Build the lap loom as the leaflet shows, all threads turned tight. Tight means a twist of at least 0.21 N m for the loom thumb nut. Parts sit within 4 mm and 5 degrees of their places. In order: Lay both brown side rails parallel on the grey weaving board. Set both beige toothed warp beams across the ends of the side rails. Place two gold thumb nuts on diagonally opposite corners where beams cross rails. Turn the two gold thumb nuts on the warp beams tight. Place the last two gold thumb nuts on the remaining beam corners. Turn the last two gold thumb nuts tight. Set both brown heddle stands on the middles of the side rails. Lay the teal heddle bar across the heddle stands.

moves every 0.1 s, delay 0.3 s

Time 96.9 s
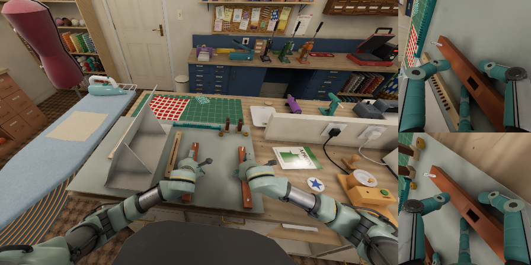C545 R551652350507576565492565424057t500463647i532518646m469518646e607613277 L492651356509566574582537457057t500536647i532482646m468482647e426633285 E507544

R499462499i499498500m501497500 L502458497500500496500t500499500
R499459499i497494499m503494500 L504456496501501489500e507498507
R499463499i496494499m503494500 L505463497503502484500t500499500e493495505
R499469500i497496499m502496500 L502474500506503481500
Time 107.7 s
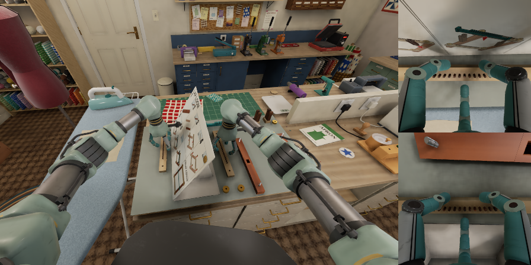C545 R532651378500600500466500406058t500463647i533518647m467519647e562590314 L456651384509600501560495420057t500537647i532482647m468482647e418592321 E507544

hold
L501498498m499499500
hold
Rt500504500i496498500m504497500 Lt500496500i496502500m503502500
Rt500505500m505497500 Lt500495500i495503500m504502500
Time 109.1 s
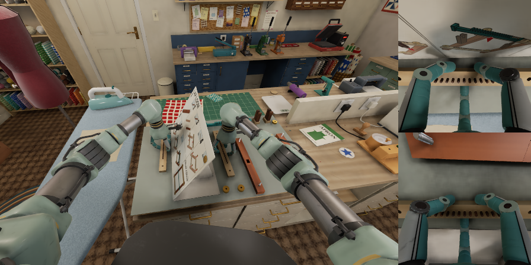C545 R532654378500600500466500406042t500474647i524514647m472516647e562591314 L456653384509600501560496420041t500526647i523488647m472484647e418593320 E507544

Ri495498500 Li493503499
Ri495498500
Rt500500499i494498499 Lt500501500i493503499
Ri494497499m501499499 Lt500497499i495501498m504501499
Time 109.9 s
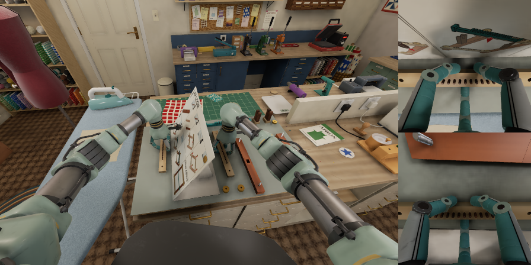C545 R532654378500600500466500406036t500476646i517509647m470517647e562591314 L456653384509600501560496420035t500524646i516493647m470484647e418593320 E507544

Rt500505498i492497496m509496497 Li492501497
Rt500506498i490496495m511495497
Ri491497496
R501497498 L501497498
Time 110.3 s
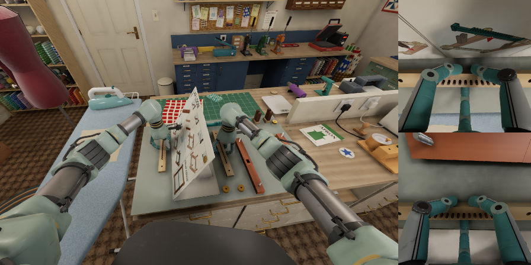C545 R532654378500600500466500406033t500478646i515507647m470517647e562591314 L456653384509600501560496420030t500521645i515495645m471484647e418593320 E507544

R501489498m510495497 L501491498
R501480496 L501483498
R504468491i492500497 L500473499
R507462483 L501466498
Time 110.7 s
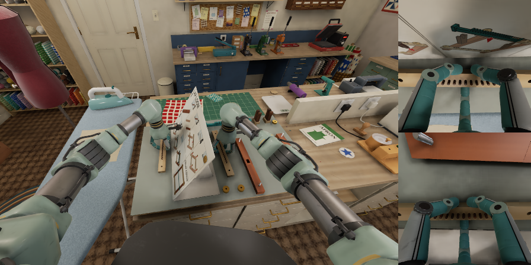C545 R532654378500600500466500406030t500480645i514505646m470516647e562591314 L456653384509600501560495420030t500521645i514496645m470484647e418593320 E507544

R512458472 L501464498
R515458463i492501497 L502465498
R516463460 L501471498
R515468464 L501477498
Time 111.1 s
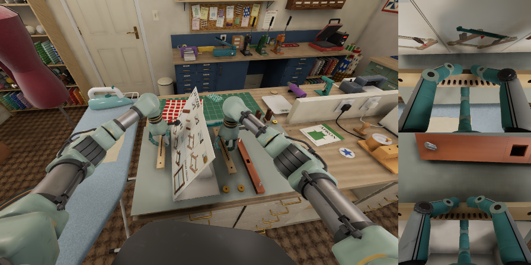C545 R533642374500600501466501406029t500480645i514505646m470516646e571590313 L456643384509600501560496420030t500521645i514496645m470484647e416588322 E507544

R511475471 L501486498
R508481479
R504489488
R502495494
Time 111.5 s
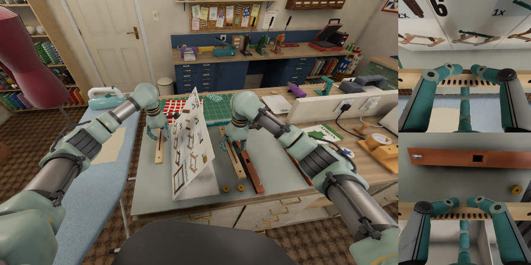C545 R538630361500600501466501406029t500480645i514505646m470516646e585586310 L456635384509600501560496420030t500521645i514496645m470484647e414584323 E507544

Ri492502497 L500498499i492500498
hold
hold
Ri493498497
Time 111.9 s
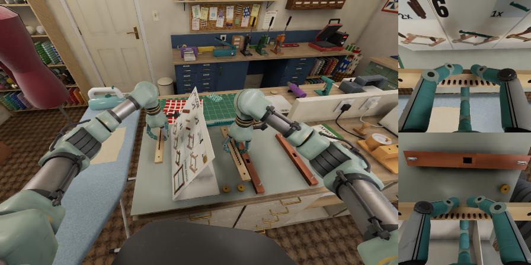C545 R539628358500600500466500406029t500480645i514505646m470516646e589584310 L456635384509600501560496420030t500521645i514496645m470484647e414583323 E507544

Li492499497
R500498499
Ri493500497 Lt500498500
hold
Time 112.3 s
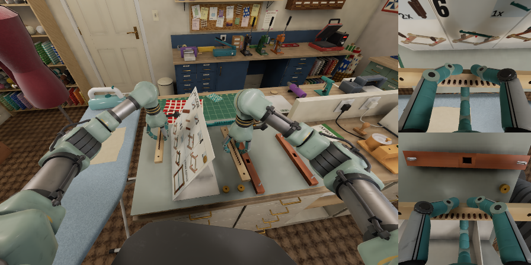C545 R539628358500600500466500406029t500481645i514504645m470516646e588584310 L456635384509600501560496420030t500521645i514496646m470484647e414583323 E507544

R500498499
hold
hold
B500498502
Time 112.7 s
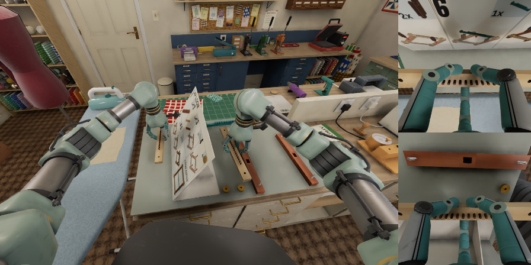C545 R539628359500600500466500406029t500481645i513504645m470516646e588584310 L456635384509600501560496420030t500521645i514496646m470484647e414583323 E507544

B498494507
B496486515
Ri493501497 B494478523
B493470531
Ri493502498 B491463539
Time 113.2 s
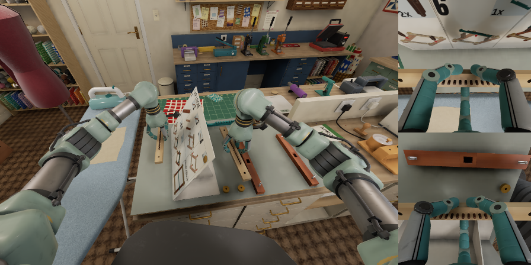C545 R539628358500600500466500406029t500481645i513504645m470516646e589584309 L456635384509600501560495420030t500521645i514496646m470484647e415583321 E507544

Rm510495497 B490456546
Li492499497 B489450552
B488444558
B487439564
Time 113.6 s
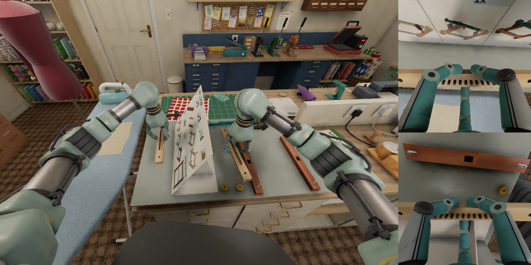C545 R540628358500600500466500406029t500481645i513504645m470516646e590584310 L457635384509600501560496420030t500521645i514496646m470484647e416583321 E507544

B487435569
B486432572
B486429574
B485427577
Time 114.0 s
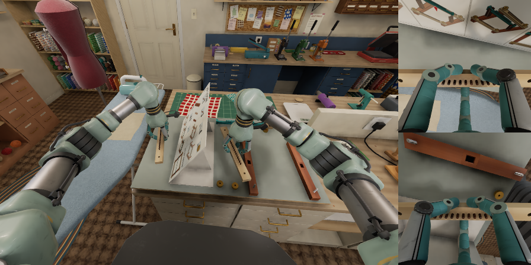C545 R540628359500600500466500406029t500481645i514505645m470516646e590584311 L457635384509600501560495420030t500521645i514495646m470484647e416583320 E507544

Ri492501497 B485425578
B485425579
B486425578
B486427576
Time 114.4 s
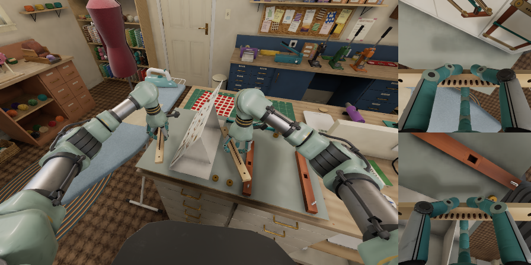C545 R539628359500600500466500406029t500481645i514505645m470516646e590584311 L456635384509600501560496420030t500521645i514495646m470484647e416583320 E507544

B486430574
B486433571
B487436567
B487441561
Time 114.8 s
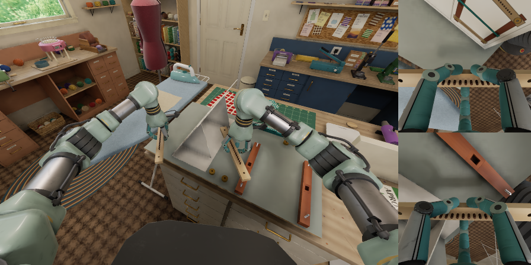C545 R539628359500600500466500406029t500481645i513505645m470516646e589584312 L456635385509600501560496420030t500521645i514495646m470484647e415583320 E507544

B488447556
B489453550
Ri493502498 B491459544
Rt500502499 L498499499500499500500 B492465536
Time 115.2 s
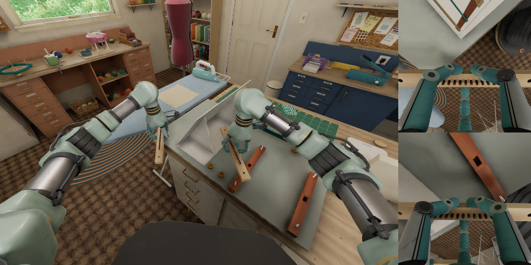C545 R539628359500600500466500406029t500481645i513505645m470516646e588584311 L456635384509600501560496420030t500521645i514495646m470484647e414583321 E507544

B494473529
B495481521
Li492498497 B497489512
hold
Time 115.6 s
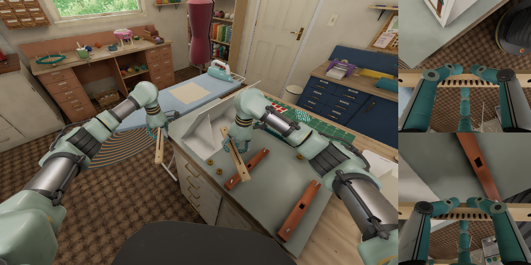C545 R539628359500600500466500406029t500481645i513505645m470516646e588584311 L456635384508600501560496420030t500521645i514495646m470484647e414583322 E507544

hold
Li492499497
Lt500498499i493501497
Ri493499497
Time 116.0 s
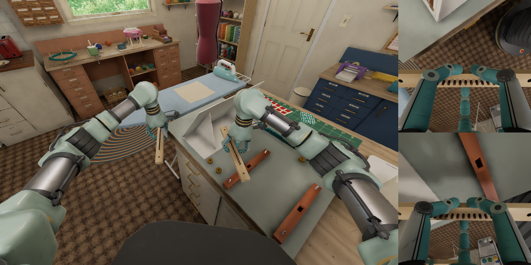C545 R539628359500600500466500406029t500481645i513505645m469516646e587584310 L456635384508600501561496421030t500520645i514495645m470484647e413583324 E507544

hold
hold
hold
hold
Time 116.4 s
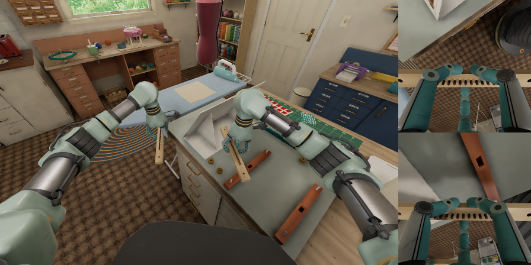C545 R539628359500600500466500406029t500481645i513505645m470516646e588584310 L456635384509600501561496421030t500520645i514496645m470484647e414583323 E507544

R509499497500498500500 L504492495502502499500
R519499496500496500500 L509484490503505497500
R533499494500493500500 L516474484506509495500i492500497
R542499492500491500500 L521467479507512494500
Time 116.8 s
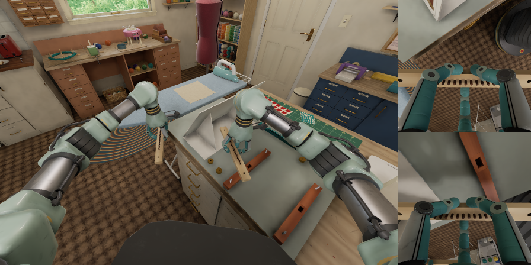C545 R539628359500600500466500406029t500481645i513505645m470516646e589584310 L456635384509600501561496421030t500520645i514496645m470484647e414583323 E507544

R552500490500489500500 L526461475509514493500
R558500490500487500500e532509476 L528457473510516492500i492499497
R562501490500486500500 L529455471510517491500
R562501490500486500500 L528455471510518491500
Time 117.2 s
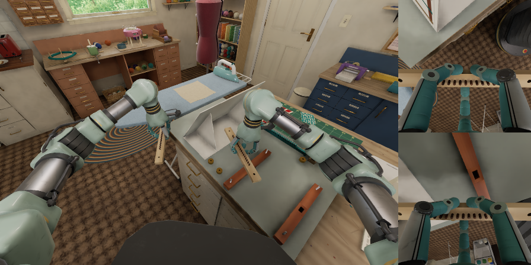C545 R551628357500600500474500403029t500481645i513504645m470516646e598585304 L462626379515599507551498414030t500520645i514496645m470484647e408582321 E507544

R563501490500486500500 L527457471509518491500e496496499
R562500490500486500500 L527459473509518491500
R562501490500486500500 L527461474508518491500
R559502491500487499500i493501497e516508479 L527462477508519492500
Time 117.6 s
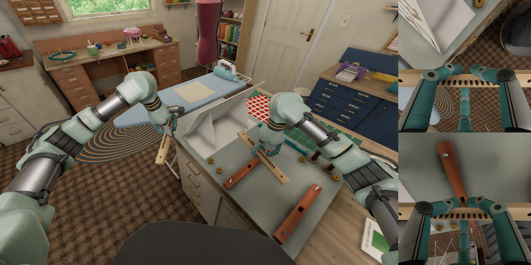C545 R575629354500600500493500400029t500481645i513504645m470516646e610588295 L473609368529594516530507405030t500520645i514495645m470484647e403579320 E507544

R550508492500489499500 L528464480507519492500
R538515493500491499500i493501498 L529467484507520493500
R522520496 L531470489506520494500
R510519498 L533473493505521495500e531496515
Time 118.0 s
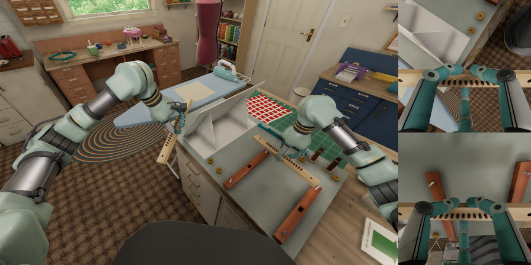C545 R594630351500600500508500400029t500481645i513505645m470516646e617590286 L482597361541590517511514402030t500520645i514495645m470484647e404577321 E507544

R501514499 L536476496504521497500
R499508499 L537479498503522498500
R498504499 L537482499503522499500
R499502498 L536485500502522500500
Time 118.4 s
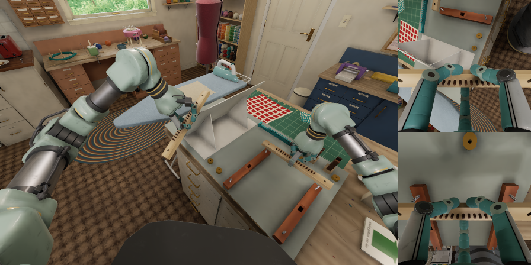C545 R602637350500600500514500401029t500481645i513505645m470516646e617595283 L494587358551585512487521403030t500520645i514496645m470484647e413575326 E507544

L536490499502522502500e545489513
R499499498 L534494499502522504500i492498497e546489511
L533498497502521505500e547489509
L531502494501521506500
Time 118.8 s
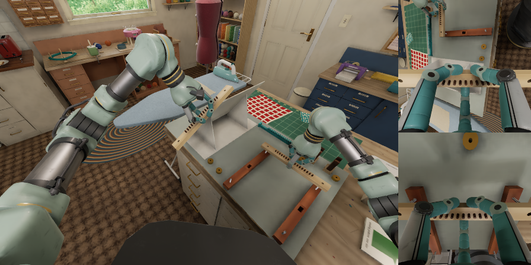C545 R602640350500600500514500401029t500481645i513505645m470516646e616596282 L507581357553585500462523411030t500520645i514496645m470484647e427570331 E507544

Rm510494497 L530504490502520507500
L528507487502520508500i493501497
L526509483503520508500
L525511479503520509500
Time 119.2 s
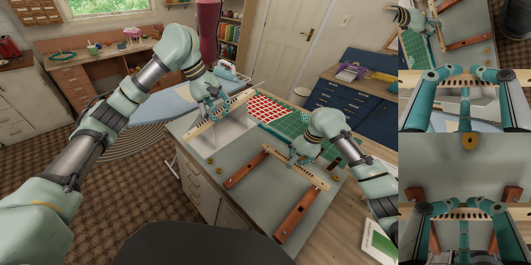C545 R602640350500600500514500401029t500481645i513505645m470516646e616596282 L519581356545588487438521425030t500520645i514495645m470484647e442566334 E507544

Ri493499497m511496497 L524512476504520509500
L523514474504519509500i493500498e539498496
L522517472504519509500
Rm510495497 L522520471504519509500
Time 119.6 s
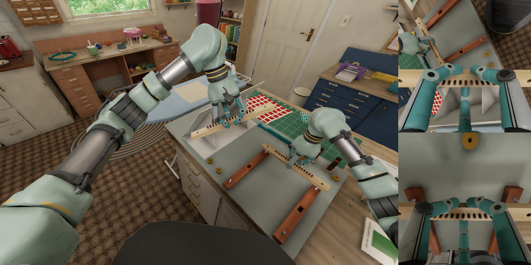C545 R602640350500600500514500401029t500481645i513505645m469516646e616596282 L530586349530593480417515446030t500520645i514496645m470484647e455562334 E507544

L520523470505520508500
L519525469505521507500e530506492
Ri493500497 L515529468505521506500e525510492
L513532467505521505500e523516491
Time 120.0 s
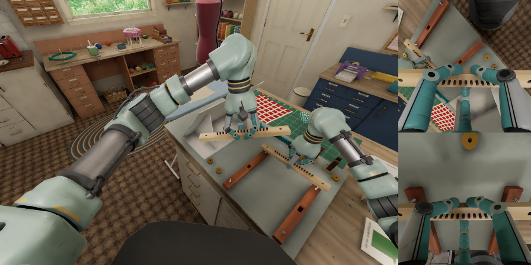C545 R602640350500600500514500401029t500481645i513504645m470516646e616596282 L537592341516597479407508465030t500520645i514496645m470484647e467563332 E507544

L509535466505521504500i492499497e517518492
L506537465505521503500e514524491
Ri493501498 L504539465505521502500e511529490
L503540465505521501500
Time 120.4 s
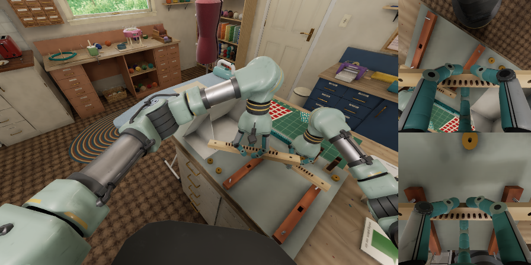C545 R601640350500600500514500401029t500481645i513504645m470516646e616596282 L543605328502599484400502494030t500520645i514496645m470484647e474567329 E507544

L506540465505521501500
Rm510494497 L510539466505520501500e518528484
L511538472504517502500
L510537479503513502500
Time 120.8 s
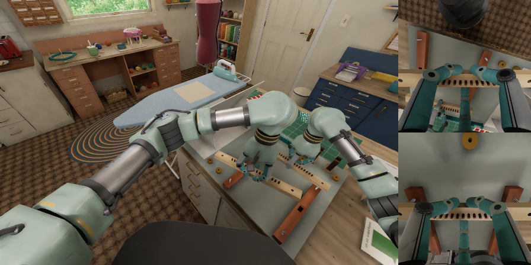C545 R601640350500600500514500401029t500481645i513504645m470516646e616596283 L544618318497599489401499517030t500520645i514496645m470484647e478578325 E507544

L506532488
L502525494
L499515499m511506496
R498498499500499500500 L498509499
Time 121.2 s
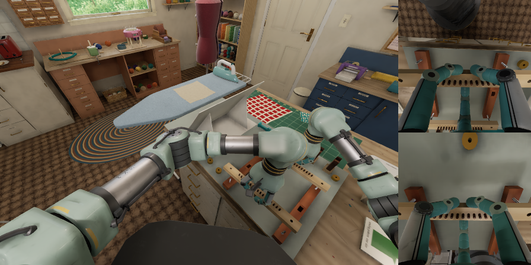C545 R601640350500600500514500401029t500481645i513504645m469515646e615596283 L548634309493600495407495537030t500520645i514496645m470484647e484587320 E507544

L498504499
L499502499m511505497
L499501499
hold
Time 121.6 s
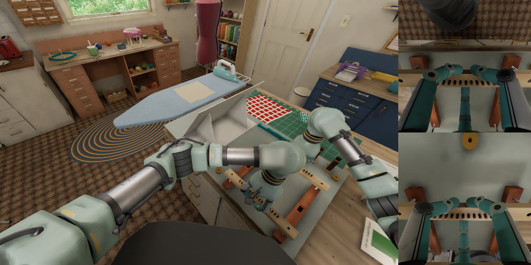C545 R601640350500600500514500401029t500481645i513504645m469515646e616596283 L549639309493600495407495537029t500520645i514496645m470485647e484591318 E507544

R499497499
hold
hold
hold
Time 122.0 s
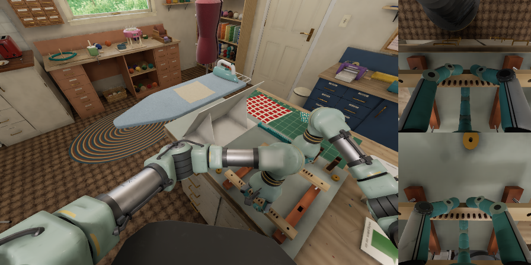C545 R601640350500600500515500401029t500481645i513504645m469515646e615596283 L549640309493600495407495537030t500520645i513496645m470484647e483592317 E507544

hold
R498498499 L497498499
Rm510495497
R497497499
hold
L498499499i492498497
hold
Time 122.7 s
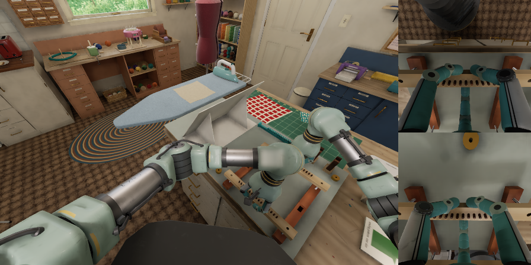C545 R601640350500600500515500401029t500481645i513504645m469515646e615596283 L548640309493600495407495537030t500520645i513496645m470484647e483592318 E507544

hold
L498498498501500499500i494501497
L498499498502500498500
R500499499500500501500 L498500497503500497500
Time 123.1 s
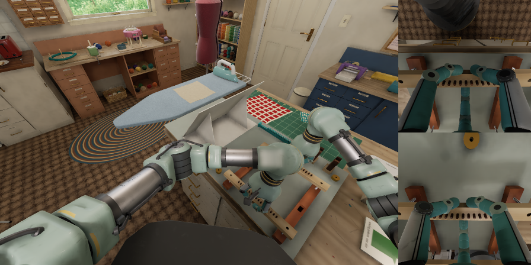C545 R601640350500600500515500401029t500481645i513504645m469515646e615596283 L548640309493600495407495537030t500520645i513495645m470484647e483592318 E507544

R501500499500501502500 L498501497503500496500i493500498
R503501499500501503500 L499500497503500496500
R503502499500500503500 L499500497503500496500i493499498
R502502499500500502500 L499500497
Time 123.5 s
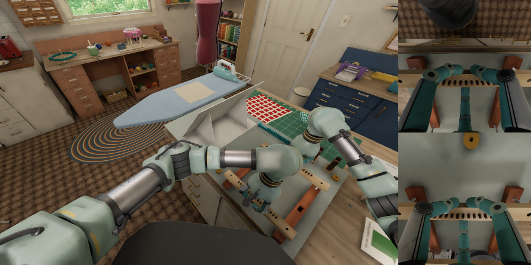C545 R601640350500600500515500401029t500481645i513504645m469515646e615596283 L548640308495600497407497537029t500520645i514496645m470484647e481593318 E507544

R500502499 L498502498502500499500e499508496
R499501499 L498502499
R499501499 L498502500
R499501499 L499502499
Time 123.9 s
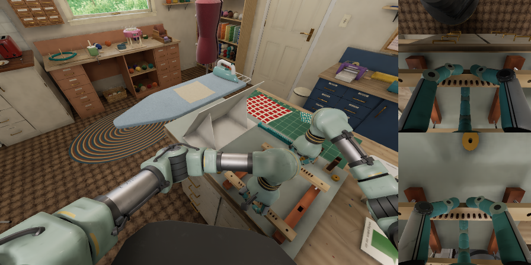C545 R602642351496600500514500401029t500481645i513504645m469515646e615597282 L548641308499600500407499537029t500520645i514496645m470484647e480595317 E507544

R499501499 L499502499
R499501499
hold
hold
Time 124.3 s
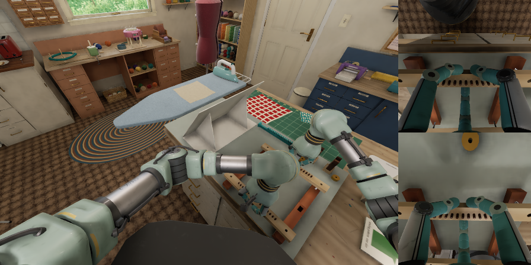C545 R602643351496600500514500401029t500481645i513504645m469515646e615598282 L548642308499600501407499537029t500520645i514496645m470484647e480597316 E507544

hold
R498496498499500499500 L499497499499500499500
R497495499499499499500 L499497499499499499500
R497496499 Li492499497
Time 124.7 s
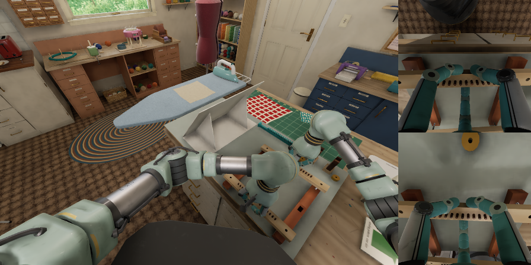C545 R603643351496600500514500401029t500481645i513504645m469515646e615598282 L548643308499600501407499537029t500520645i514496645m470484647e480597316 E507544

L499499499
R498500498501500501500i493501497 L499499499501500500500
R499500498502500501500i493500497m511496497 L500500499502500501500
R499500498502500501500 L499500498
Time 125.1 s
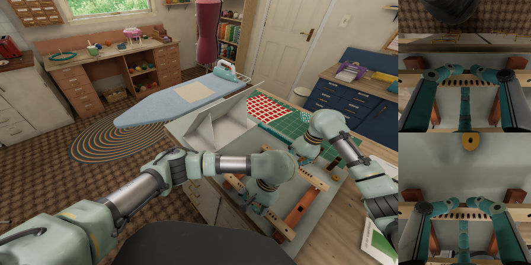C545 R602643351497600499515499401029t500481645i513504645m469515646e615597283 L548642308500600500407500536029t500520645i513496645m470484647e480597316 E507544

R499499499502500501500 L499500498502500501500i492498498
R499499499
L499499499
Li492499497
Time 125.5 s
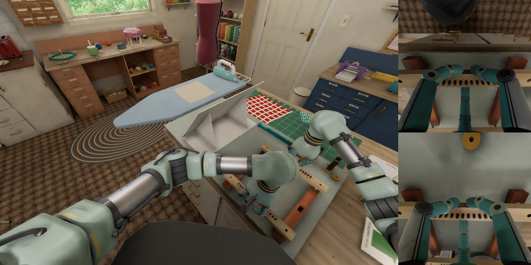C545 R602643351496600500515501401029t500481645i513504645m469516646e615598282 L548643308499600501407499536029t500520645i513496645m470484647e480597316 E507544

hold
hold
R499500498 L498500499499500500500
R499503498499501500500 L498503499498500500500
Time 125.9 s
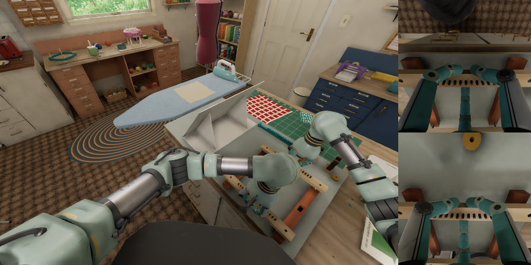C545 R602644351496600501515502401029t500481645i513504645m469516646e615599281 L548643308499600502407498536029t500520645i513496645m470484647e481597316 E507544

R499505498 L498505499
R499505499 L499505499499500499500
R499506499 L499506499
R499507499 L498507499
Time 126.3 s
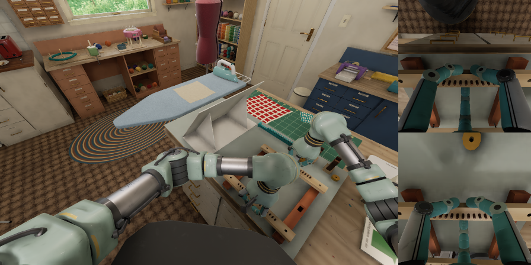C545 R602645350495600500514501401029t500481645i513504645m469516646e614599281 L548645308498600500407499536029t500520645i513496645m470484647e480598315 E507544

R498506499 L498507499
R499504499 L498505499m511506496
R499501499 L499502499
hold
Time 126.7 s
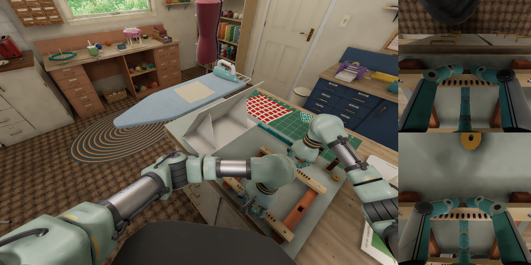C545 R602648350495600500514501401029t500481645i513504645m469516646e613601281 L548647308499600500407499536029t500520645i513496645m470484647e480601314 E507544

Lm511505497
hold
Li494500498m512504497
Rt500501500i495500498m508496498 L499499499
